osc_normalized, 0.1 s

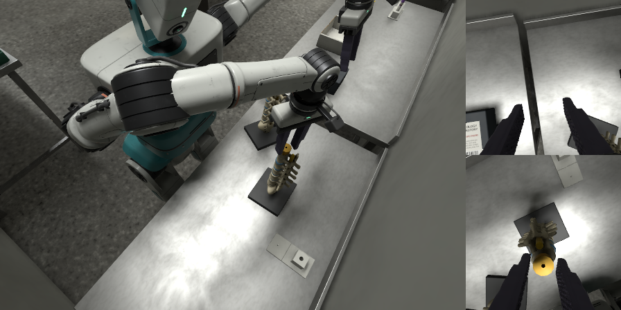R 418 52 315, 0 0 -100, -55 -84 0, 37. L 425 420 365, 25 0 -97, 0 -100 0, 56. Base. Camera 495 -337 873, -28 43 -86, 82 58 2

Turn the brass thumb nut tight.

[0.000, 0.000, 0.000, -0.004, -0.006, 0.344, 0.42, 0.000, 0.000, 0.000, 0.000, 0.000, 0.000, 0.12, 0.000, 0.000, 0.000]
